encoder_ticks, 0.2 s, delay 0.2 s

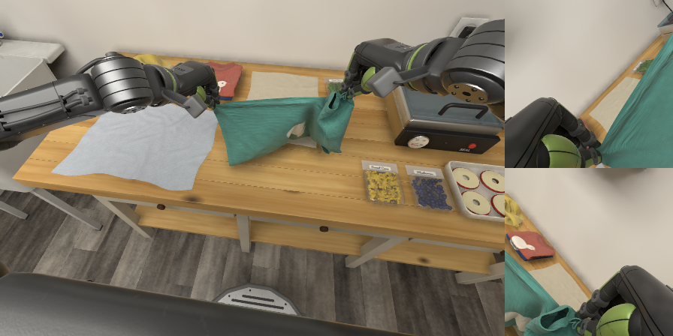R joints 74 52 -60 125 53 -70 46, 505 -123 1128, 29 13 -95, 86 40 32, 0, tips 15 42 125, 23 52 126, 3 47 125, -13 47 121, -28 49 110. L joints 71 60 -70 127 40 -59 55, 508 161 1060, 30 -12 -95, -89 31 -33, 0, tips 16 -44 125, 21 -56 127, 4 -46 125, -12 -47 122, -28 -49 110. Torso joints 470. Base. Head 8 56. Camera 106 10 1427, 55 8 -83, 14 -99 0
2896,2639,1369,3473,2647,1252,2574,0,15,42,125,23,52,126,3,47,125,-13,47,121,-28,49,110,2851,2734,1247,3495,2509,1373,2678,0,16,-44,125,21,-56,127,4,-46,125,-12,-47,122,-28,-49,110,470,0,0,2048,2140,2685

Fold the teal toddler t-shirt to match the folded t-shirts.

2919,2627,1394,3420,2626,1271,2558,0,22,85,97,18,25,112,6,35,118,-13,47,121,-28,50,110,2876,2712,1274,3440,2522,1417,2638,0,21,-87,97,19,-27,113,5,-34,118,-12,-48,122,-28,-49,109,470,0,0,2048,2138,2685
